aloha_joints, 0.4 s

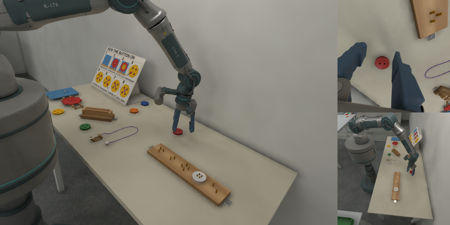R joints 34 68 73 3 45 -73, 559 -350 59, -7 9 -99, -59 80 11, 63. Torso joints 338. Base. Camera -160 -710 552, 77 44 -46, 53 -84 9
[0.598, 1.195, 1.272, 0.048, 0.779, -1.271, 0.71, 0.338, 0.000, 0.000, 0.000]

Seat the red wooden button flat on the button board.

[0.524, 1.224, 1.214, 0.065, 0.796, -1.178, 0.71, 0.338, 0.000, 0.000, 0.000]
